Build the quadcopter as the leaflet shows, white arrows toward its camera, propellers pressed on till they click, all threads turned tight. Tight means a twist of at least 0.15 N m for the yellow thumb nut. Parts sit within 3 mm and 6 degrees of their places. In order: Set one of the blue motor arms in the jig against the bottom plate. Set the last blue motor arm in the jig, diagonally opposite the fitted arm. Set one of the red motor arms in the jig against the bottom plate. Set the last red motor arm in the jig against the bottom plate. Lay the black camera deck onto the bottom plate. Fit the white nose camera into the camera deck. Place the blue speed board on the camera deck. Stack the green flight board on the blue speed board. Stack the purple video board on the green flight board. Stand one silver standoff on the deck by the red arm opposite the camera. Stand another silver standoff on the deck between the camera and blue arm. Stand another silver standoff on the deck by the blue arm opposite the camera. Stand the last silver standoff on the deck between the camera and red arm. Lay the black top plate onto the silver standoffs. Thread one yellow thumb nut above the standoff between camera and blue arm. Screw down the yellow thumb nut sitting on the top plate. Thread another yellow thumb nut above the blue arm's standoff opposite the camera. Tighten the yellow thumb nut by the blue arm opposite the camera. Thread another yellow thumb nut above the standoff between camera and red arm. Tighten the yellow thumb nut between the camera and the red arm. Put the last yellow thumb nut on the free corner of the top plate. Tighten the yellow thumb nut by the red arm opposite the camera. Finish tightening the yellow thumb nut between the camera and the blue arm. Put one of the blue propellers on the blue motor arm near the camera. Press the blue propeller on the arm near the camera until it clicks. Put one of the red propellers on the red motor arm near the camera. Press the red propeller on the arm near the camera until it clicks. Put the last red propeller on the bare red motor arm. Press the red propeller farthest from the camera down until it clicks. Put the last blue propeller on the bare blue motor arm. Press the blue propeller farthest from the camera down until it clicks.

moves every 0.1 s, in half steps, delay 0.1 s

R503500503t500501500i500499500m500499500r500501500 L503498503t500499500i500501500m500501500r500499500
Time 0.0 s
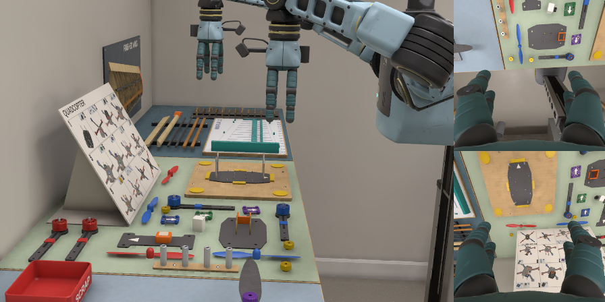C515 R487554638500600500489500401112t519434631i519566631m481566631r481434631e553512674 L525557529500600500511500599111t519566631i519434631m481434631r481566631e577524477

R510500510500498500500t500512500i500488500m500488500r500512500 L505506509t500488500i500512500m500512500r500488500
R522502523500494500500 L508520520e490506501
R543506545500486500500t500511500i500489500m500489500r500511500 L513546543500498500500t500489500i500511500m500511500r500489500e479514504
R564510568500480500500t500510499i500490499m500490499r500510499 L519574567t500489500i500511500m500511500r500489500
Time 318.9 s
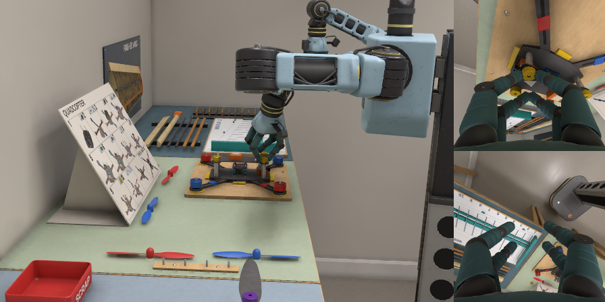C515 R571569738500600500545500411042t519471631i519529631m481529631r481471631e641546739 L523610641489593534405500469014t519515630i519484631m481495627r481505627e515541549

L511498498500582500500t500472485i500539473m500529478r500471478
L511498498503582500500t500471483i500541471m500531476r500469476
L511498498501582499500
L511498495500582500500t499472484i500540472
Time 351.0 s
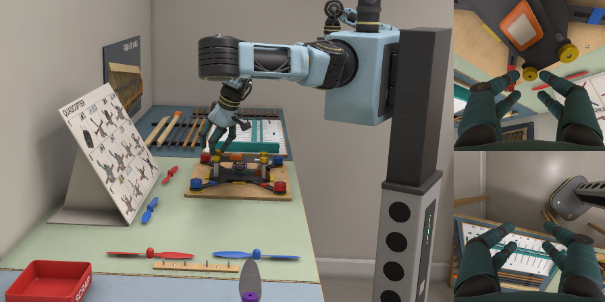C515 R589569773500600500521500402042t519471631i519529631m481529631r481471631e657545757 L489610656471593522437499422027t519522631i519478631m481478631r481521631e494538571

hold
hold
L501502499
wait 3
Li500501500m500501500r500499500
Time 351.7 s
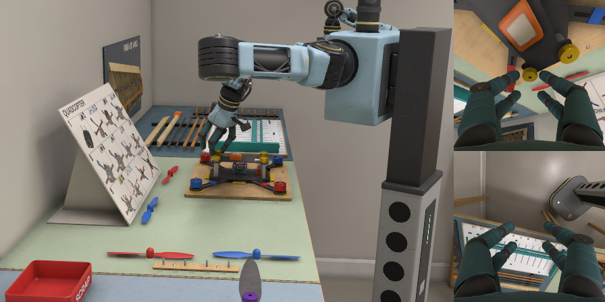C515 R589569773500600500522500402042t519471631i519529631m481529631r481471631e657545757 L489610656471593522437499422027t519522631i519478631m481478631r481521631e494538571

L503498497501504499500t500496500i500505500m500505500r500496500
L503498497501512499500
L501498499500526497500t500496500i500505500m500505500r500496500
L503498500499544499500t500496500i500504500m500504500r500496500e509496483
L507498502500570500500t500499499i500503499m500503499r500498499
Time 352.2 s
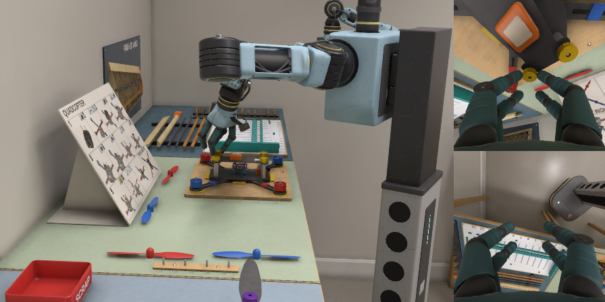C515 R589568773500600500522500402042t519471631i519529631m481529631r481471631e657545757 L489610657476594526428500431019t519518631i519482631m481484631r481517631e495538569

L510498502500594500500t500494498i500510496m500509496r500491497
L513498502501618499500t500490496i500517493m500516493r500485494
L514498500501636499500t500488496i500519492m500517493r500484493
L514498498501646499500t500488496i500520492r500487495e500498500
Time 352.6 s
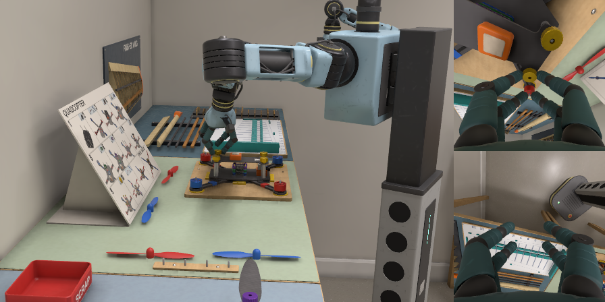C515 R589569773500600500521500402042t519471631i519529631m481529631r481471631e657545757 L492610657495594534401501485016t519517630i519484631m481495627r481507627e497539564

L516498496503650500500t500488496r500491496e488494522
L514498495503652500500
L514498492503654500500
L512498489503654500500
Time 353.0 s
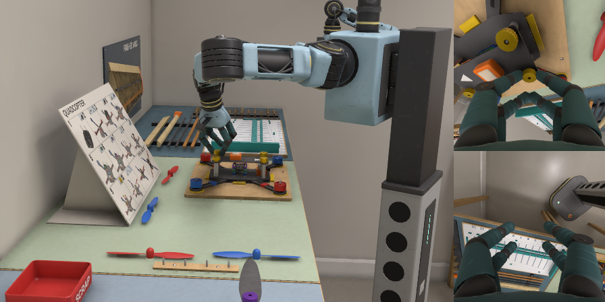C515 R589568773500600500522500402042t519471631i519529631m481529631r481471631e657545757 L495610656523594526424501565016t519516630i519484631m481495627r481507627e494539569

L510498485501654499500
L506498483501652499500e472496578
L503498483501652499500e475492584
L501498483501652499500
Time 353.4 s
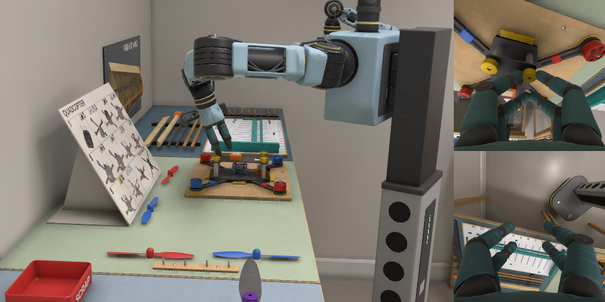C515 R589569773500600500521500402042t519471631i519529631m481529631r481471631e657545757 L496610654536593499501501600016t519516630i519484631m481495627r481507627e490538581

L496498484500652500500
L493498484500652500500
L490498487500652500500e494488558
L488498490500652500500e497484547
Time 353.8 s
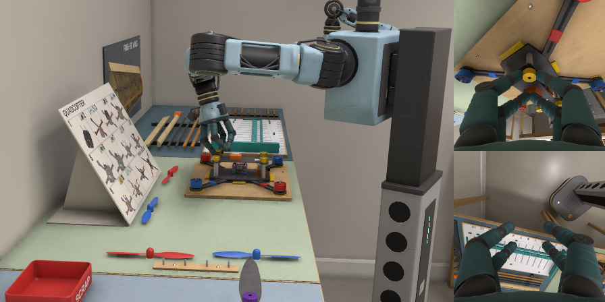C515 R589569773500600500521500402042t519471631i519529631m481529631r481471631e657545757 L495610651522593472577501563016t519516630i519484631m481495627r481507627e488537592

L486498491500650500500e499486531
L485498495500650500500e501486521
L484498498500650500500e501486504
L486498502500652500500e503482492
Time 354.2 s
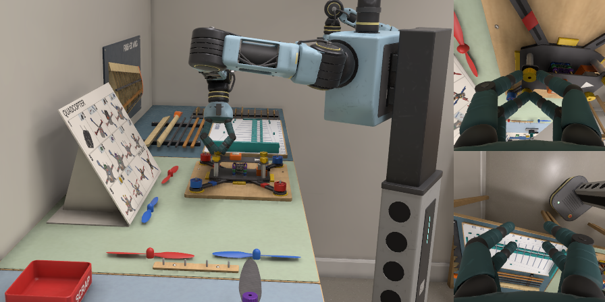C515 R590569774500600500521500402042t519471631i519529631m481529631r481471631e657546757 L491610650493593465598501482015t519516630i519484631m481495627r481507627e488535596

L487498507501652499500e505482479
L488498508500650500500
L491498511500650500500
L494498511500650500500
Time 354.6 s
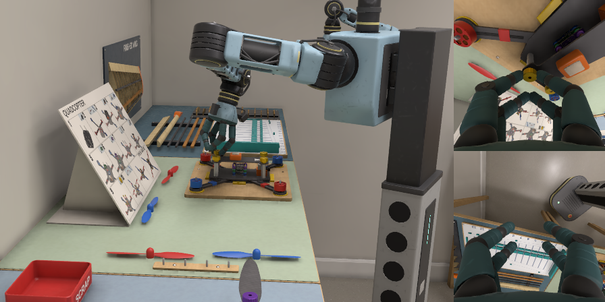C515 R590569773500600500522500402042t519471631i519529631m481529631r481471631e657545757 L489610652469593483549501413015t519517631i519485631m481495627r481507627e489532591

L498498513500642500500
L500498508500602500500
L501498504500556500500
L500498500
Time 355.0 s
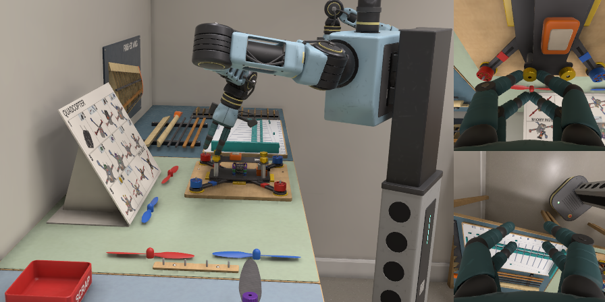C515 R589568773500600500521500402042t519471631i519529631m481529631r481471631e657545757 L488610654465593505487501401015t519516630i519484631m481495627r481507627e491533581

L500498500500506500500
hold
hold
L500498497500496500500t500494498i500510496m500504498r500496498
L500498497500488500500t500501500i500501500m500499500r500499500
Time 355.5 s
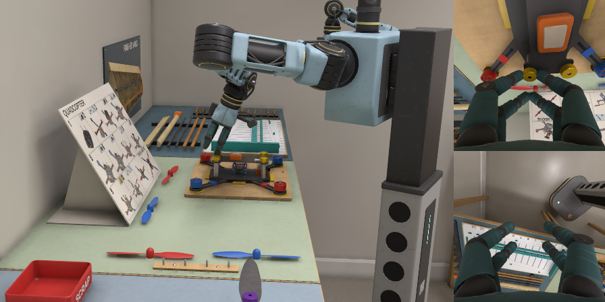C515 R589568773500600500522500402042t519471631i519529631m481529631r481471631e657545757 L488610654465593506484501401016t519516630i519484631m481495627r481507627e491533581

L500498494500474500500t500502500i500498500m500498500r500502500
L500498494500456500500t500504500i500496500m500496500r500504500
L502500490500430500500t500504500i500496500m500496500r500505500e490496542
L503500489500406500500e489496552
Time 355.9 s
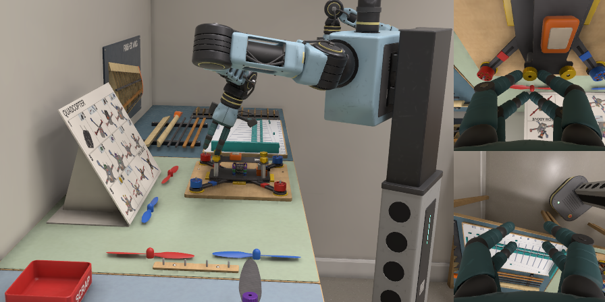C515 R589569773500600500522500402042t519471631i519529631m481529631r481471631e657545757 L488610654464593500501501400022t519520631i519481631m481492627r481509628e490533585

L506500486500380500500t500501500i500497500m500492502r500507502e490500562
L509500486500364500500m500491502r500508502
L512500486500354500500t499500500m500491503r500508503
L513498488500350500500m500493502r500506502
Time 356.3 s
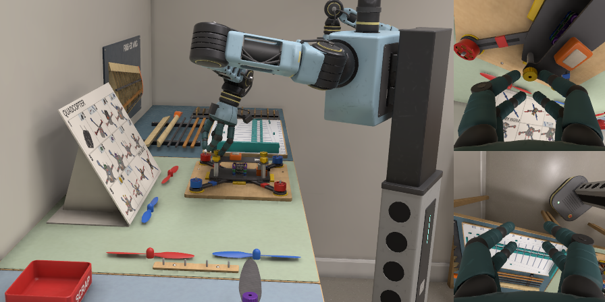C515 R589569773500600500521500402042t519471631i519529631m481529631r481471631e657545757 L489610651473594478564500423027t519522631i519478631m481484629r481516629e488533594

L516498491499350501500
L516498493499350501500m500497501r500503501e497516508
L517500498500350500500e499512496
L517500501500350500500e501508480
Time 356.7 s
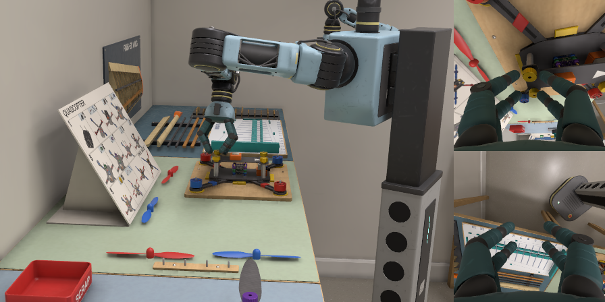C515 R589569773500600500521500402042t519471631i519529631m481529631r481471631e657545757 L493610650503593465600500510027t518522631i519478631m481479631r481521631e488536596

L514500503500348500500
L513500507500348500500
L511500509500348500500
L507500510500350500500e512506434
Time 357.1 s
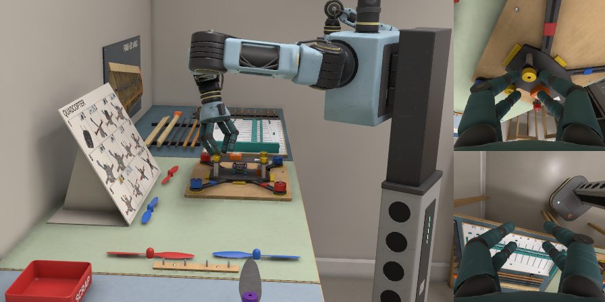C515 R589569773500600500521500402042t519471631i519529631m481529631r481471631e657546757 L495610651527594477565500576027t518522631i519478631m481479631r481521631e488538589

L505498511500350500500e516502430
L501498513500350500500e521502426
L498498513500350500500e525502424
L495500513500348500500e528502427
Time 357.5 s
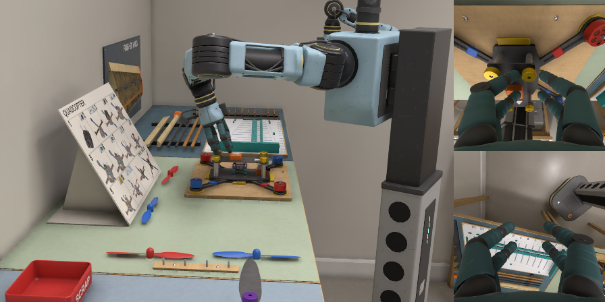C515 R589569773500600500522500402042t519471631i519529631m481529631r481471631e657546757 L496610654534594505484500599027t518522631i519478631m481479631r481522631e491539577

L493500510501348499500e530500433
L490498510501348499500
L489498505501350499500
L489498502501350499500
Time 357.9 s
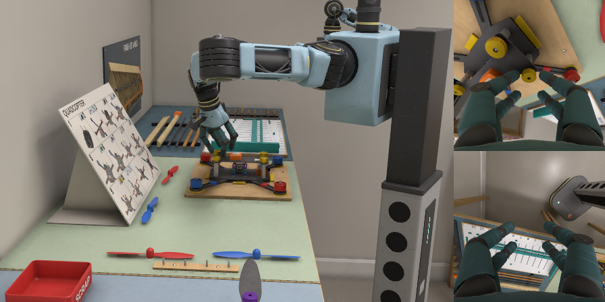C515 R589568773500600500522500402042t519471631i519529631m481529631r481471631e657546757 L494610657515594531409500542027t518522631i519478631m481479631r481522631e496539566

L487498501501348499500
L487500498501348499500
L487498495501348501500e484492529
L487498493501356501500e476488545
